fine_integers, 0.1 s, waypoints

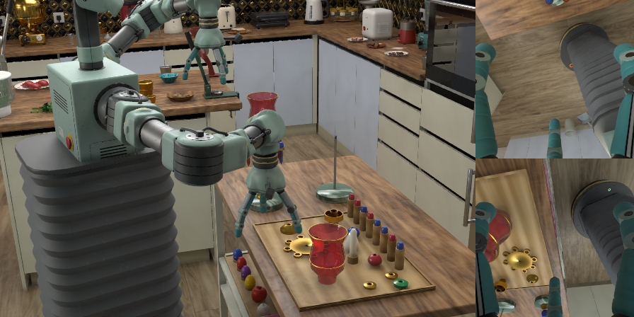R 293 -435 208, 0 0 -100, -58 81 0, 142, tips 0 -82 147, 71 41 147, -71 41 147. L 434 133 448, 0 0 -100, 0 -100 0, 142, tips 0 82 147, 71 -41 147, -71 -41 147. Base. Camera -400 -1640 883, 43 83 -34, 88 -47 -4
29301,-43531,20754,9603,-29902,-64,14210,0,-8182,14668,7071,4082,14673,-7071,4079,14674,43358,13334,44773,-31384,-14,54,14210,0,8202,14656,7110,-4105,14652,-7109,-4104,14653,0,0,0

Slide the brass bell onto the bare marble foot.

29257,-43415,20829,9563,-29990,46,14210,0,-8180,14669,7067,4080,14675,-7069,4078,14675,43305,13489,44796,-31413,-22,21,14210,0,8202,14656,7110,-4105,14652,-7109,-4104,14653,6425,1449,2338
